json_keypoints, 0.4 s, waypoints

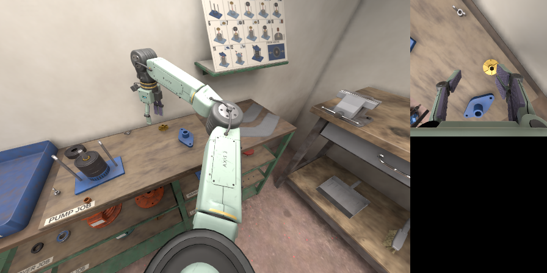R 809 186 117, 3 12 -99, 93 -36 -2, 72. Base. Camera 239 -8 486, 74 -7 -67, -9 -100 0
{"arm": {"points": [805.4, 172.5, 235.9, 766.1, 203.2, 117.5, 851.6, 169.7, 116.0]}, "base": [0.0, 0.0, 0.000]}

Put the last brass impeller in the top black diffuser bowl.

{"arm": {"points": [843.1, 167.0, 191.0, 799.3, 179.4, 70.8, 887.5, 154.0, 71.1]}, "base": [-0.1, 0.0, 0.000]}
